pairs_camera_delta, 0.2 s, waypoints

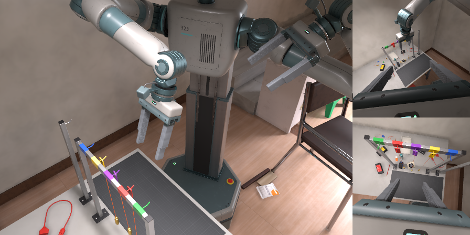R -79 88 894, -24 87 44, -67 -48 57, 80. L 244 -129 854, -78 56 29, -19 -65 74, 128. Base. Camera 1089, 0 -76 -65

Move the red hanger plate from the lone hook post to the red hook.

R: position x=+0 y=-11 z=+8 rotation rx=+1.0 ry=+0.3 rz=+0.4 | L: position x=+1 y=+1 z=+0 rotation rx=+0.0 ry=+0.0 rz=-0.1 | base forward=+0 left=+0 turn_left=+0.0
